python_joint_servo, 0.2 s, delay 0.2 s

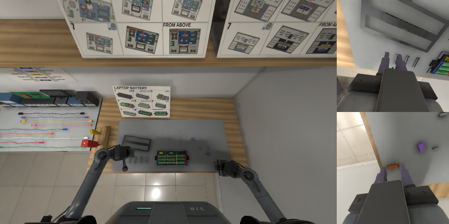R joints -42 35 0 109 -44 -52 -28, 144 -351 50, 0 0 -100, 100 1 0, 39. L joints -24 25 -5 108 -65 -67 79, 227 272 74, 0 0 -100, 1 -100 0, 22. Torso joints 639. Base. Head 0 69. Camera 216 0 947, 36 0 -93, 0 -100 0
right.servo_j([-0.740, 0.614, -0.001, 1.902, -0.763, -0.913, -0.484])
right.gripper.move(0.039)
left.servo_j([-0.426, 0.439, -0.081, 1.887, -1.132, -1.171, 1.375])
left.gripper.move(0.022)
torso.move(0.639)
base.move(0.000, 0.000, 0.000)
head.move(0.002, 1.200)

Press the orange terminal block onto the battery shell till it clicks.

right.servo_j([-0.708, 0.611, -0.060, 1.819, -0.668, -0.880, -0.559])
head.move(0.000, 1.200)
